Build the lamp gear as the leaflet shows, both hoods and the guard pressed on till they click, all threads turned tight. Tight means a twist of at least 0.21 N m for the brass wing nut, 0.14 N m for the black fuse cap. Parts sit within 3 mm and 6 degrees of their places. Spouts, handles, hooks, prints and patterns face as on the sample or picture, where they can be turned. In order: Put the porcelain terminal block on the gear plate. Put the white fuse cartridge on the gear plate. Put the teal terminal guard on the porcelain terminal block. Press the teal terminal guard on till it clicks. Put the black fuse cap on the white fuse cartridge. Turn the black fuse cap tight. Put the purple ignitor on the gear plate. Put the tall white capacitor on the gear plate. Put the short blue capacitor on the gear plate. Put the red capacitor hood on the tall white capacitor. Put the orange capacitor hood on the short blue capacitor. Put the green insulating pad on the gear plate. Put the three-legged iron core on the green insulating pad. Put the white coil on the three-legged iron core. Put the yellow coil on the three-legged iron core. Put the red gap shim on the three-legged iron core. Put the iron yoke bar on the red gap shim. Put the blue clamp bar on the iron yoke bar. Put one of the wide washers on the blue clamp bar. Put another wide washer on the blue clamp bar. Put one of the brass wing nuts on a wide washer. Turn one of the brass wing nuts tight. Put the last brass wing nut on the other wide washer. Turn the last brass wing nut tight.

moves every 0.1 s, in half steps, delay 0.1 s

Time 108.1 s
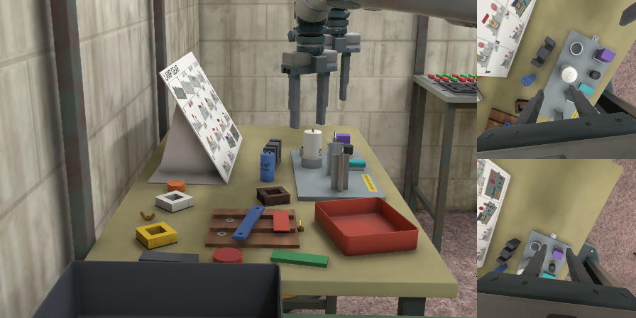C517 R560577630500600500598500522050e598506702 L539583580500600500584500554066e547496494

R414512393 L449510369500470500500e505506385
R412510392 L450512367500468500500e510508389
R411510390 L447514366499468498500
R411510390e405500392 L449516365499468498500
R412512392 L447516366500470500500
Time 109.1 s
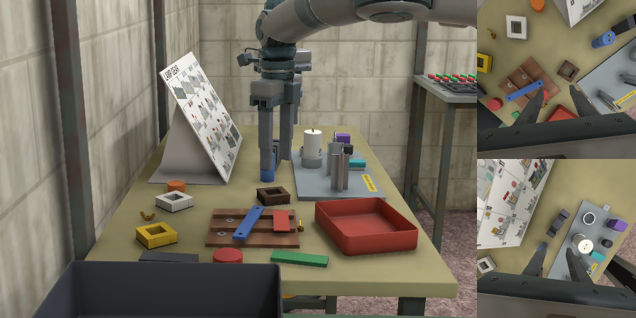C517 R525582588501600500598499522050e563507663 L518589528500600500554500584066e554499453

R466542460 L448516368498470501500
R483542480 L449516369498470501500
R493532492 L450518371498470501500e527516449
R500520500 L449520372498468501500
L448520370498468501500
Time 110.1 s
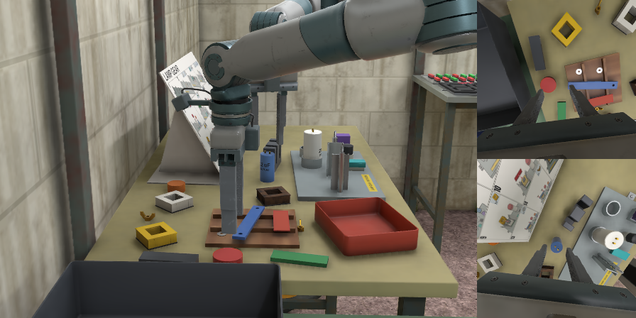C517 R517591579500600500598500522050e558513653 L496599475501600501513499599066e566508431

L493534485
hold
L503508501
hold
hold
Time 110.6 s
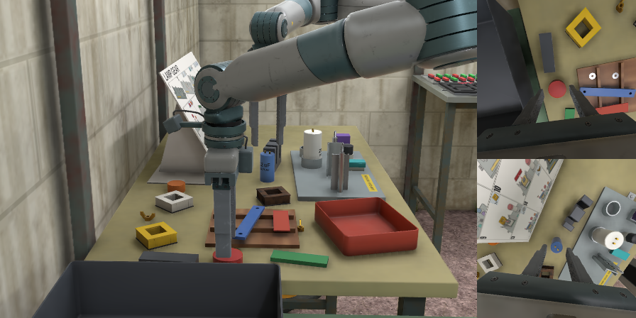C517 R517591579500600500598500522050e558513653 L494605470501600500509500600066e566512431

R503498501
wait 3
L503496505
hold
hold
L502496503
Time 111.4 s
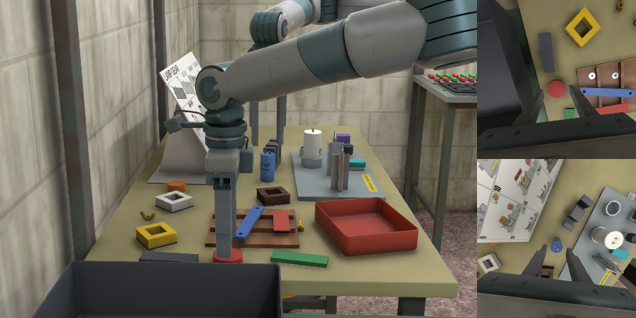C517 R517591579500600500598500522050e558513653 L495605470500600500509500600066e566512431

hold
hold
R503510501
R503522501
R504540502
R504550502
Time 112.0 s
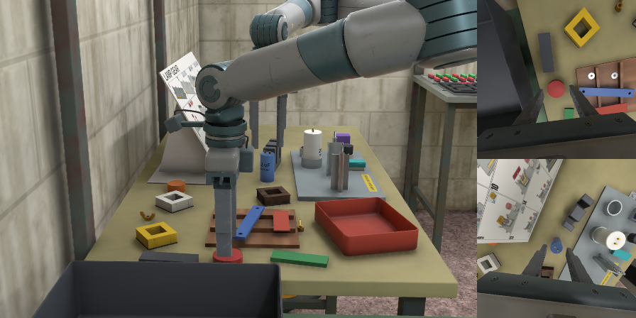C517 R517594579500600500598500522050e558514653 L495605471500600500509500600066e566512431

R503550501
R501542502500500500500
R503530501
R501520502
hold
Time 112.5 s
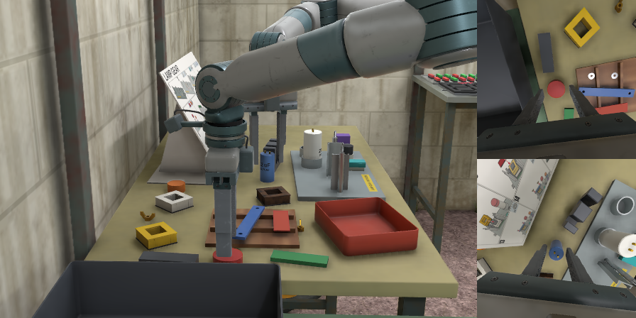C517 R517603579500600500598500522050e558519652 L495605471500600500509500600066e566512431

R503502501500500500481
hold
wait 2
R502496503
R502484503500498500496
R502468503500492500500
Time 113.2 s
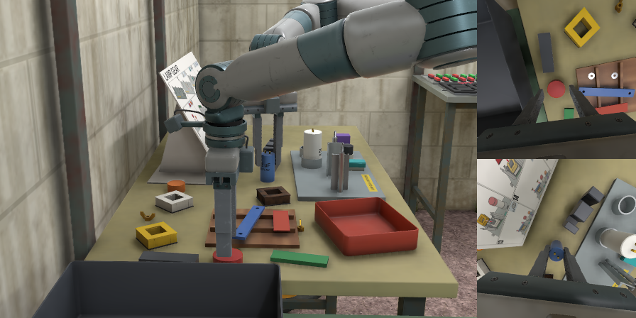C517 R517604579500600500598500522034e558520652 L495605471500600500509500600066e566512431

R505448504500476500500
R507434508500458500500
R515418517500440500500
R522410529500428500500
R534410545500420500500
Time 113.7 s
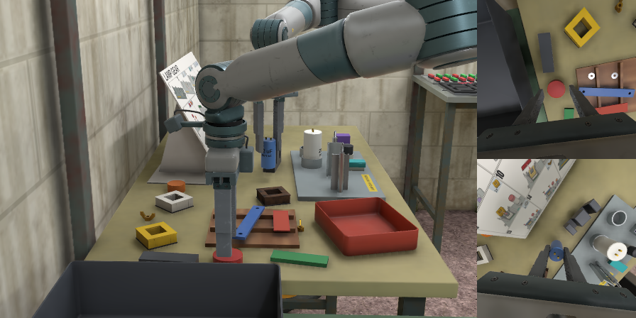C517 R518592580500600500589500546034e559512656 L495605471500600500509500600066e566512431

R544418558500416500500
R551432570500416500500
R558444577499416498500e544468574
R562458584501416497500
R563468586502414499500
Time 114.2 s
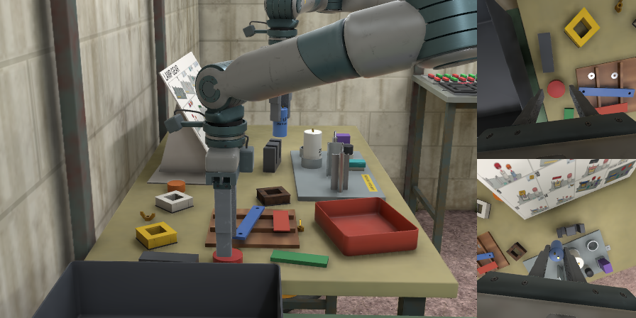C517 R526578591499600500552500585034e565506668 L495605471500600500509500600066e566512431

R567482588502414499500
R567496588502414499500
R563516586501416497500
R558538577501416497500
R547558563499418498500e551532553
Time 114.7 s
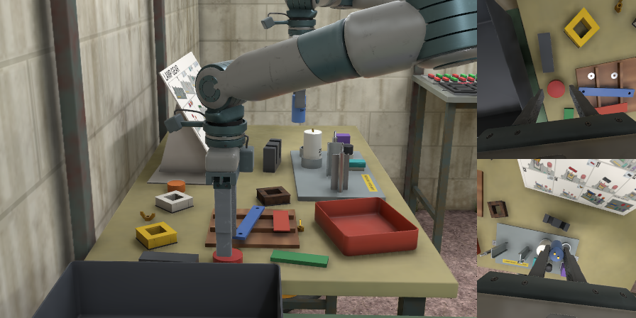C517 R539575610500600500492500600034e578505685 L495605471500600500509500600066e566512431

R537574546500422500500 Le495498508
R522572529500434500500
R513564513502446499500
R506548506500466500500
R503534501500482500500
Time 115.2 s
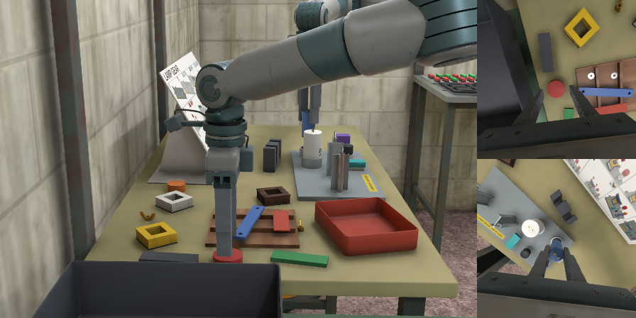C517 R546590619501600500441500581034e586513693 L495605471500600500509500600066e566511431

R503518501
hold
hold
hold
hold
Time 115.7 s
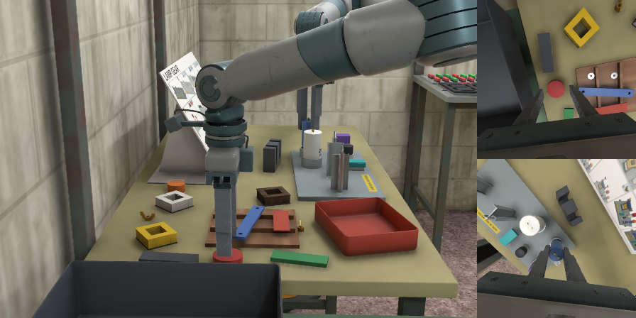C517 R546593619501600500437500578034e586515694 L495605471500600500509500600066e566511431

hold
R502498499
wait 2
R501498497
R501500497499500503500
R501504497
R502506499
R502510499
R502510499
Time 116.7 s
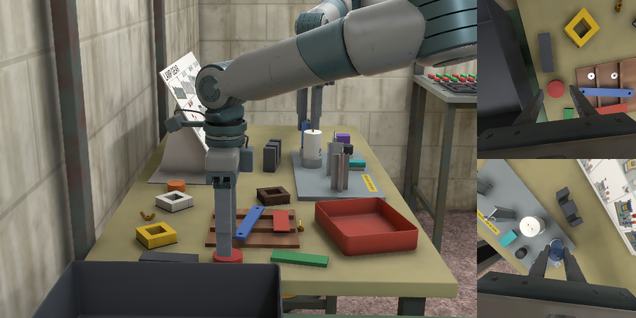C517 R546594619500600500437500578034e586515693 L495605471500600500509500600066e566511431

R502512499
R502512499
R502516499
R502514499
R502512499
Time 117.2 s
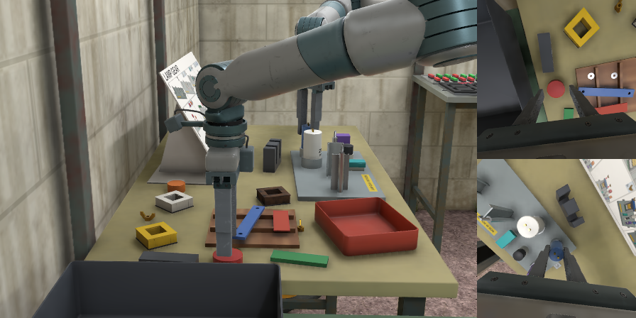C517 R546597619500600500437500578034e586517693 L495605471500600500509500600066e566511431

R502512499
R502512499
R502514499
R502512499
hold
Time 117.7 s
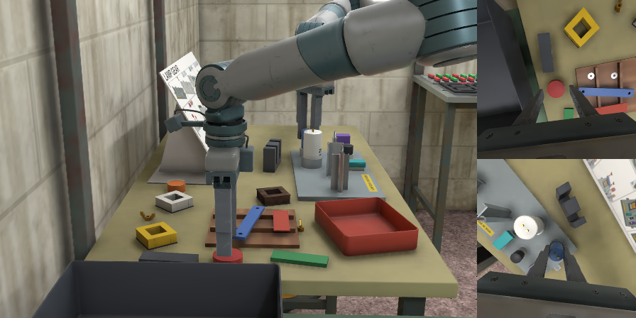C517 R546600619500600500437500578034e586519693 L495605471500600500509500600066e566511431

hold
hold
R502498499500498500511 L502512499
R502496499 L504524500
R502480499 L504536500
